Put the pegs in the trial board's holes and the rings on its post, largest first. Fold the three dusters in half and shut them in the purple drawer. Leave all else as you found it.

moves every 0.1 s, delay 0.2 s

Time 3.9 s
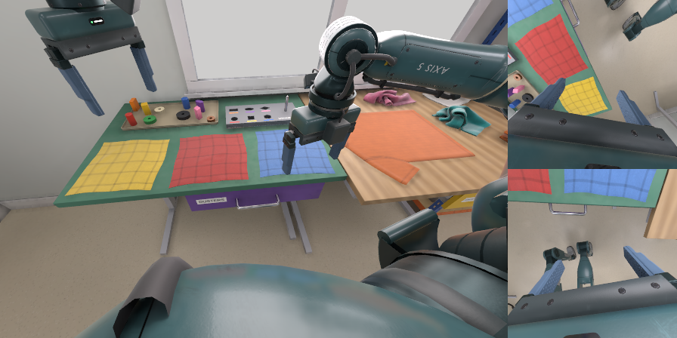C547 R533572318500600499593500537110e606528307 L445540328500600500450500413092e413489260 E478546

L496508499500482500500
L496508499500482500495
L496508498500482500500
L496508498500482500497
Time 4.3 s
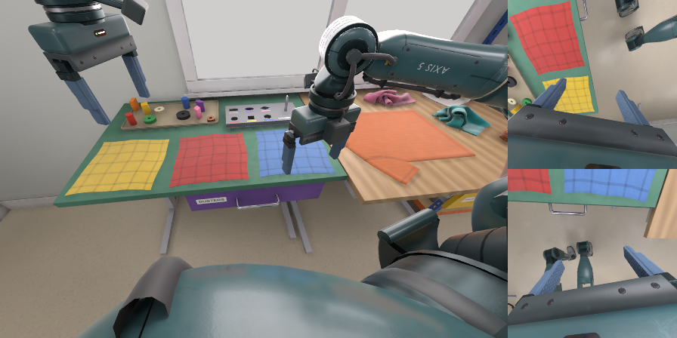C547 R533572318500600499593500537110e606527307 L443543327500600500474500403088e412488258 E478546

L496507498500483500500
L496508499500483500497
L496508498500482500500
L496508498500482500500
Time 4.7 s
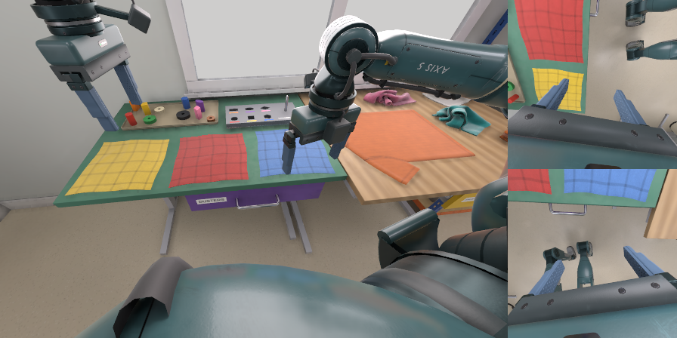C547 R533572318500600499593500537110e606527307 L442547326500600500499500400081e411488257 E478546

L495507498501483500500
L496507498500484500496
L497506499500486500500
L498505500500490500500
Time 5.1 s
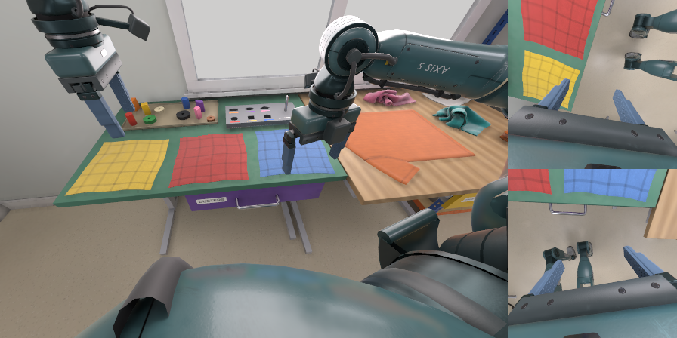C547 R533572318500600499593500537110e606527307 L440550326500600501524500403077e410487256 E478546

L499503500500494500500
L499502499500497500500e496504501
Le496504501
hold
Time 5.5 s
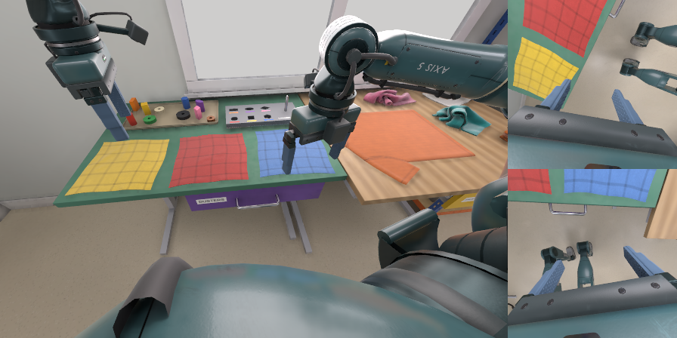C547 R533572318500600499593500537110e606527307 L439552325500600500537500407077e410487256 E478546

hold
B501500499
B508499492
B522498478
B538496462
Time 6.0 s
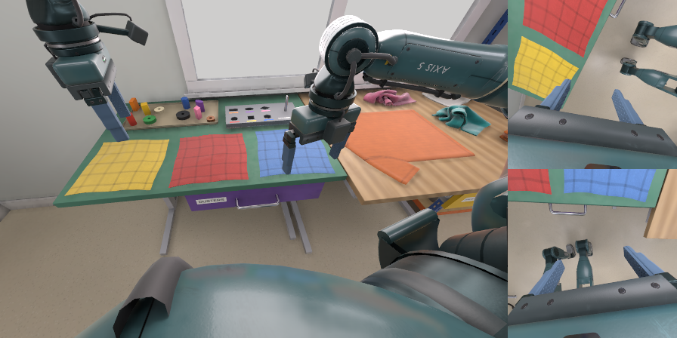C547 R533572318500600499593500537110e606527307 L439552325500600500537500407077e409488256 E478546

B550494449
B557493441
B559493440
B556493443
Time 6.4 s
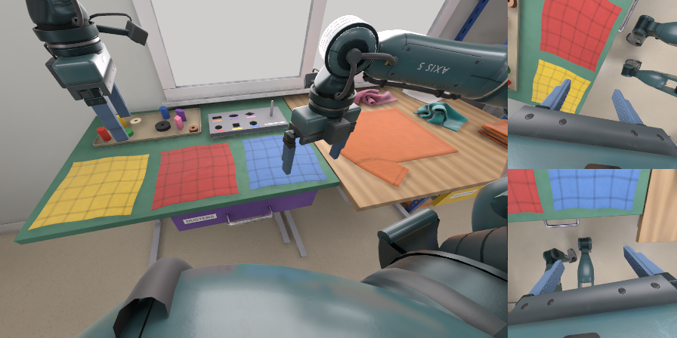C547 R533572318500600499593500537110e605527306 L439552325500600500537500407077e409488251 E478546

B548494451
B535496464
B519498480
hold
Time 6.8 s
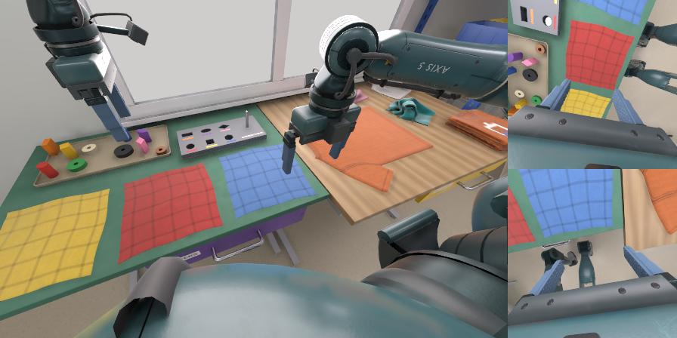C547 R533572318500600499593500537110e606527306 L439552325500600500537500407077e409488252 E478546

B500500499
L500499499 B500500499
B503500497
B504500496
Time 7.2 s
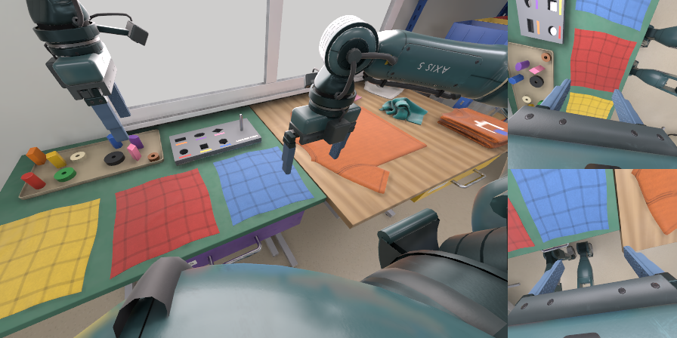C547 R533572318500600499593500537110e606528307 L439552325500600500537500407077e409488256 E478546

B506500495
B507499493
B508499492
B508499492
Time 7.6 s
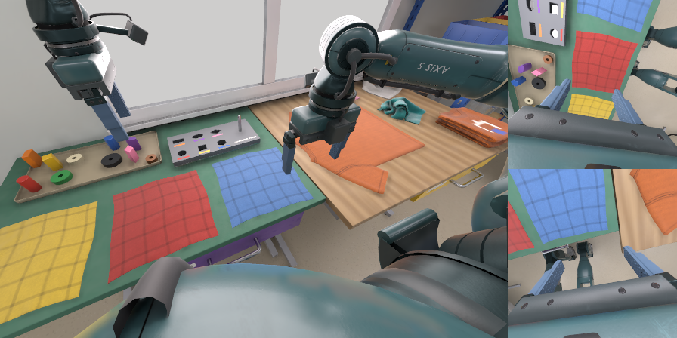C547 R533572318500600499593500537110e606527307 L439552325500600500537500407077e409488256 E478546

B508500492
B509500491
B510499490
B511499489
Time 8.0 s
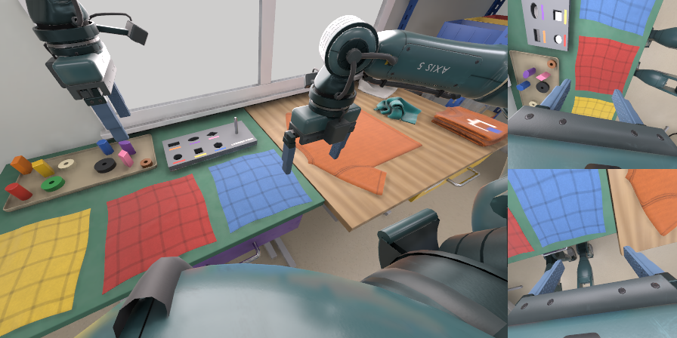C547 R533572318500600499593500537110e606527307 L439552325500600500537500407077e409488255 E478546

B511499489
B511499489
B511499489
B511499488
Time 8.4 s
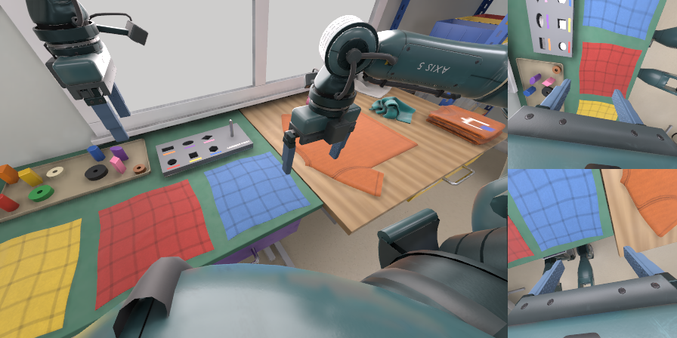C547 R533572318500600499593500537110e606527307 L439552325500600500537500407077e409488255 E478546

B511499488
B511499489
B511499489
B510499489
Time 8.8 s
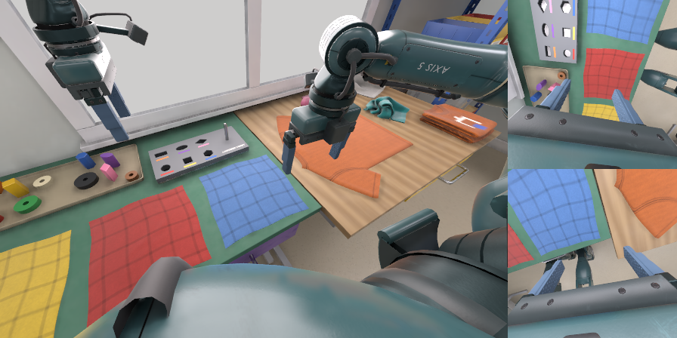C547 R533572318500600499593500537110e606527307 L439552325500600500537500407077e409488255 E478546

B510499490
B509499491
B509500491
B508500492
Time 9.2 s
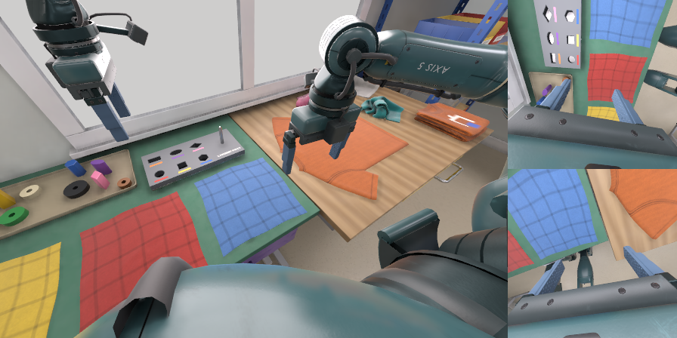C547 R533572318500600499593500537110e606527307 L439552325500600500537500407077e409488255 E478546

B507500493
B506499494
B505499494
B504499495
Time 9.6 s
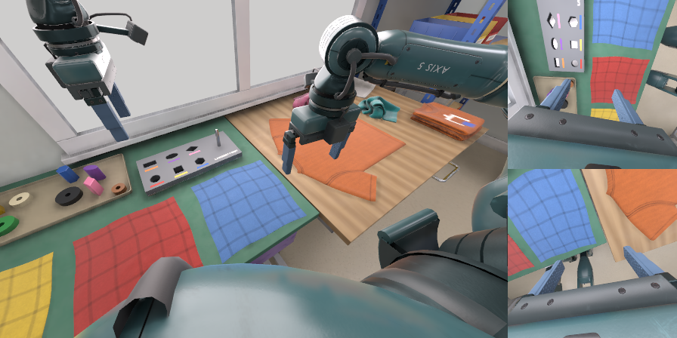C547 R533572318500600499593500537110e606527307 L439552325500600500537500407077e409488256 E478546

B503500497
B502500498
hold
hold
